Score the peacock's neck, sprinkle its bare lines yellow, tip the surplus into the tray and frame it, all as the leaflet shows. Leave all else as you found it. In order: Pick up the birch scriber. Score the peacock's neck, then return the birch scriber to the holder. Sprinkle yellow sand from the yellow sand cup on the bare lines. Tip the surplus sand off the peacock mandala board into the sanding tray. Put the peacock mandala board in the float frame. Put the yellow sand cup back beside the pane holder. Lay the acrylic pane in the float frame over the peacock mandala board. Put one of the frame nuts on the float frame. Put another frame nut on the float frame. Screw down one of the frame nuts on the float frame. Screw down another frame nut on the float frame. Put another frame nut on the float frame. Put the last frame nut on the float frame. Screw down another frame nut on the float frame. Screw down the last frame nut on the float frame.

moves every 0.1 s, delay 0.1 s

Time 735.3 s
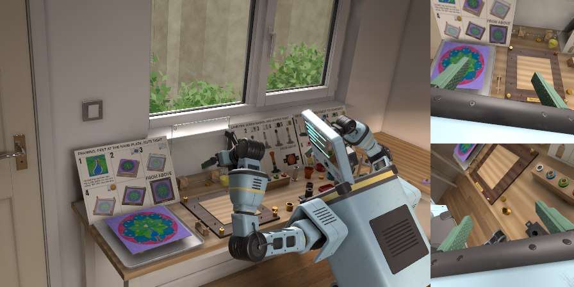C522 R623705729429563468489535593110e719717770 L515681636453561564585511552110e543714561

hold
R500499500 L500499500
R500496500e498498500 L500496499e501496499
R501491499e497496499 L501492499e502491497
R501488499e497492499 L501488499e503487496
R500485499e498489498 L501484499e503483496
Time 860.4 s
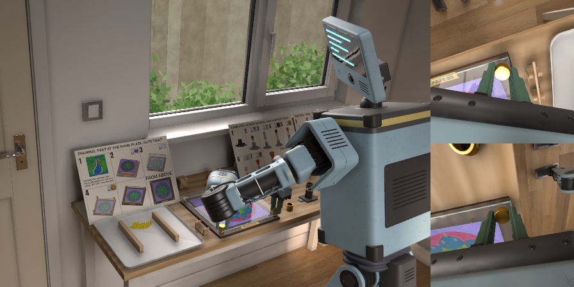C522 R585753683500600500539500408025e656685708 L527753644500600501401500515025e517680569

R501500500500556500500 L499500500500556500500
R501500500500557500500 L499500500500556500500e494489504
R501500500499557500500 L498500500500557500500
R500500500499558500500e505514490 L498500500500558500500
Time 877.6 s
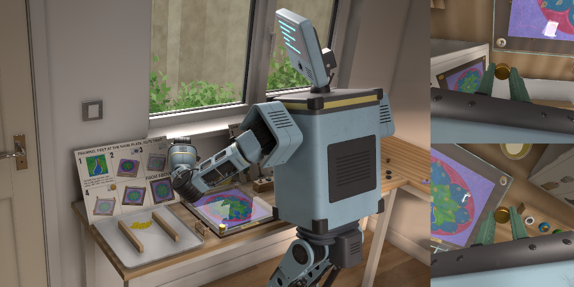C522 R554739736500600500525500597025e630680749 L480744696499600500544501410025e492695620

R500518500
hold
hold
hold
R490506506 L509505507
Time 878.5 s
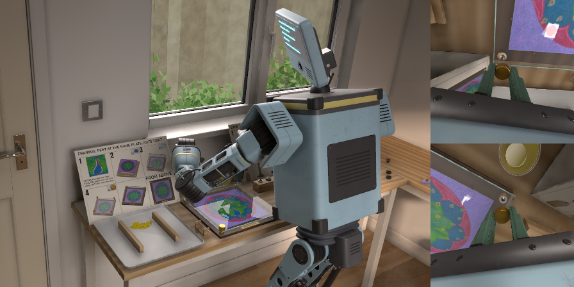C522 R547749740500600500525500597025e623683744 L486748701499600500544500410025e496698625

R497511501 L503511501
R500506500 L501506500
hold
hold
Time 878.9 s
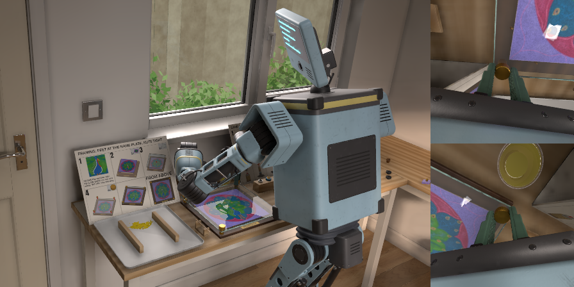C522 R546752741499600500525500597025e622683743 L487751702499600500544501410025e496699625

R500501500500523499500 L500502500500522499500
R500501500499546500500 L500502500500546499500
R500501500499556500500 L500502500500556500500e486485499
R501501500500556500500 L500502500500556500500
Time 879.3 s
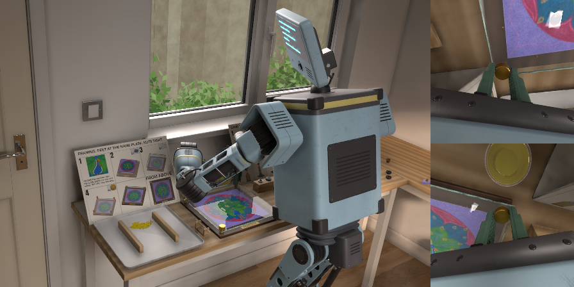C522 R546752741499600500555500584025e622685742 L487751702499600501513501401025e494697625

R501501500500557500500 L500502500500557499500
R501501500499556500500 L500502500499556500500
R501501500499557500500 L500502500499557500500
R501501500499557501500 L500502500500556500500
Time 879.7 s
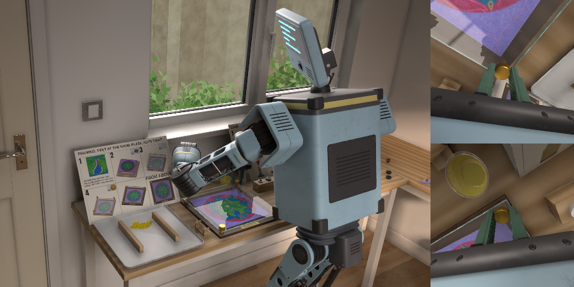C522 R545752741500600501600500506025e622691737 L487752702499600501428500430025e489690625

R501501500499557501500 L500502499500556500500
R501501500499556500500 L500502499499556500500e491488502
R501501500500557500500 L500502499499556500500
R502501500500557500500 L499502499500557500500
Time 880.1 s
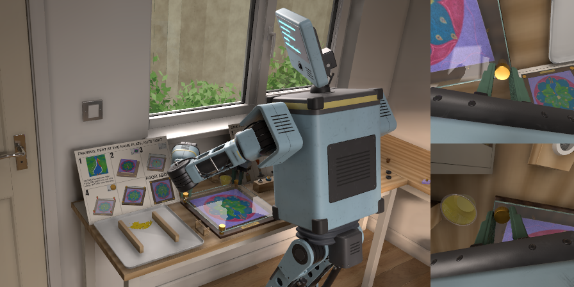C522 R545752741500600500572501430025e622696732 L487752702500600501400500506025e485686625

R502501500499556500500 L499502499500557500500
R502501500499557500500e499509488 L499502499500557500500
R502501500499557500500 L499502499500556500500
R502501500499557500500 L499502499499556500500
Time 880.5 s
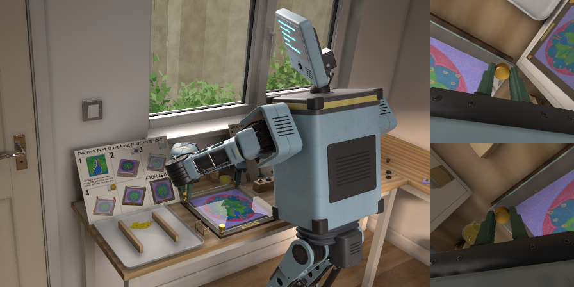C522 R545752741499600501496501400025e621700727 L487752702500600501438499578025e483682626

R502501500499557500500 L499501500499556500500
R502501500499557500500 L499501500500557500500e495489503
R502501500499557500500 L499501500500557500500
R502501499499557500500 L499501500500556500500
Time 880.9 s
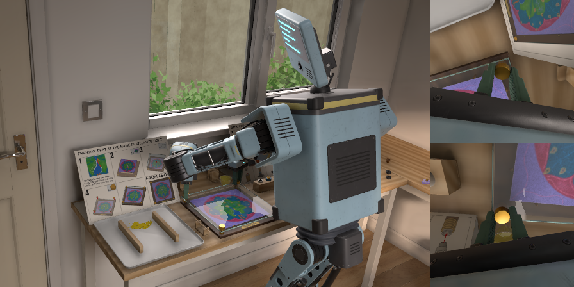C522 R545752741500600501424500435025e619703719 L487752702500600501516499599025e481678627

R502501499499557500500 L499501500500556500500
R502501499499556501500 L499501500500556500500
R502501500499557501500e495505483 L499501500500557500500
R502501500499557500500 L499501500500553500500
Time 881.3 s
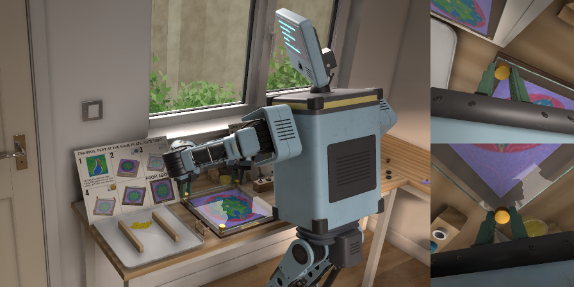C522 R545752741500600501401500513025e616705711 L487752702500600500583500555025e480675628

R502501500499554500500e496502489 L499501500500533500500
R502501500499553500500e499502495
R502501500499552500500e501501499 L499501500500502500500
R502501500500552500500e501501499
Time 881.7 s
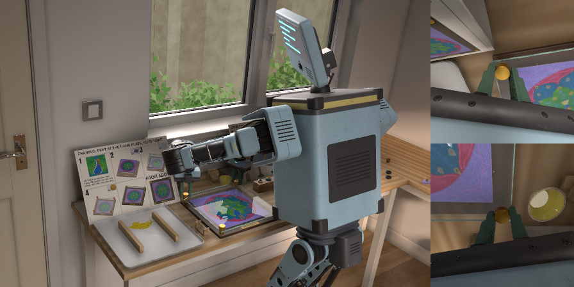C522 R545752741500600500440499580025e614706708 L487752702500600500598500518025e480674628

R502501500500539500500
R502501500500518500500
hold
hold
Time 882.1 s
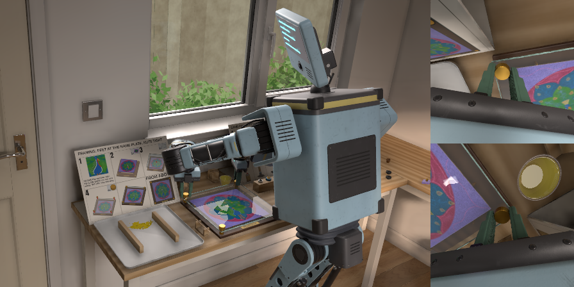C522 R545752741499600501480499598025e614706707 L487752702500600500598500518025e480674628

R502501500500478499510 L499501500500477500510
R501501500500454499509e509498518 L499501500500453500509e501504500
R501501500500444500500 L499501500500443501500
R500499501500444500500 L499501500500443501500
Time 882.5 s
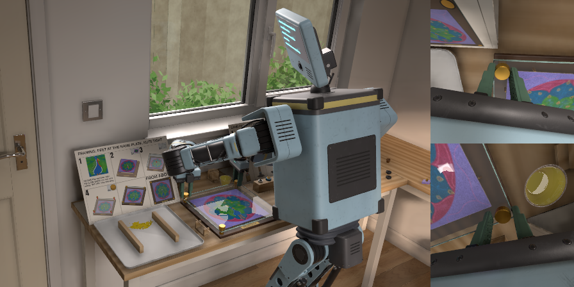C522 R546753741500600501441499581034e617706713 L487752702500600500582500557025e480676628

R499499501500444500500 L499501500500443500500
R499500501500444500500 L500501500500443500500
R500501500500444500500 L500501500500444500500
R501500500500444500500e506491520 L500500500500444500500
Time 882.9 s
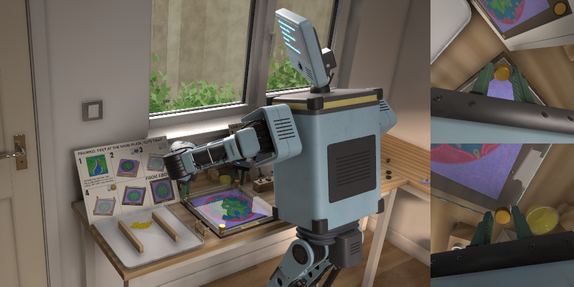C522 R545753741500600501401500511034e620703720 L487752702500600500512500599034e482680627

R500499500500443500500 L500500500500444500500
R500500500500444499500 L500500500500444500500
R500501499500444499500 L501501499500444500500e503507499
R500500500500445500500 L500500500500444501500
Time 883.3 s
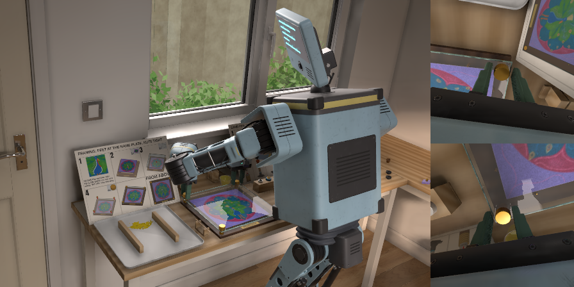C522 R546753741500600501419500441034e621700726 L487752702500600501442499582034e483682626

R500500500499444500500 L500500500500443500500
R500500500500444500500 L501501500500444500500
R499499500500444500500 L500501500500444500500
R500500500500444499500 L500500500500444500500
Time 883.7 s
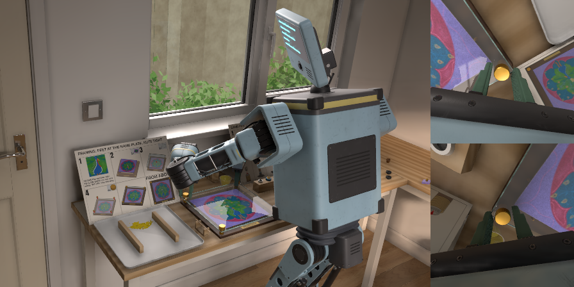C522 R546753741499600500500500400034e622695733 L487752702500600501400500502034e486687625

R500500500500444499500 L500500500500444500500
R500500500500444500500 L500501500500445500500
R500500500500444500500 L500501499500445500500e507509500
R500500500500444500500 L500500500500444500500
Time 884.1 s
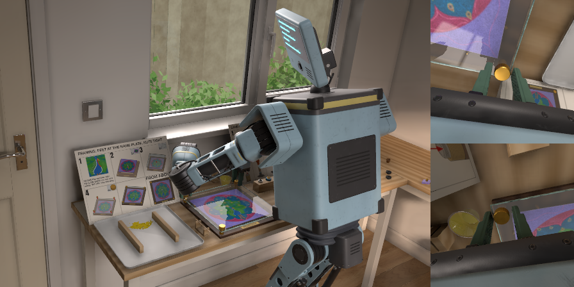C522 R546753741500600500574500432034e622690738 L487752702500600501431500428034e490692625

R499500500500444500500 L500500501500443500500
R500500500500444500500e499487510 L501501500500444500500
R500500500500444500500 L501500500500445501500
R500499500500443500500 L500500500500444501500
